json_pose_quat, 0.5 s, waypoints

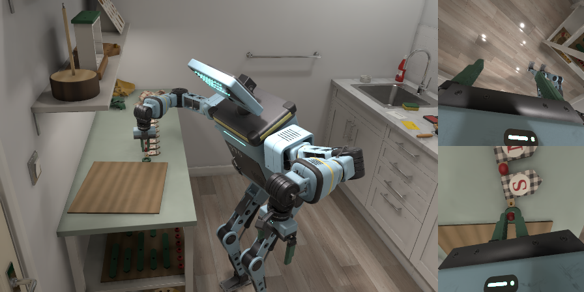R 407 -444 58, -1 -1 -100, -94 35 0, 16. L 428 579 214, 0 0 -100, 0 -100 0, 110. Base. Camera 1034 1158 977, -50 -73 -47, -84 55 4
{"right": {"position": [0.407, -0.444, 0.058], "rotation": [0.006, 0.569, -0.823, 0.001], "gripper": 0.016}, "left": {"position": [0.428, 0.579, 0.214], "rotation": [0.000, 1.000, 0.001, 0.001], "gripper": 0.110}, "base": [0.000, 0.000, 0.000]}

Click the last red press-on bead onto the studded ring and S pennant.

{"right": {"position": [0.403, -0.456, 0.040], "rotation": [0.005, 0.549, -0.836, 0.001], "gripper": 0.000}, "left": {"rotation": [0.000, 1.000, 0.001, 0.000]}}
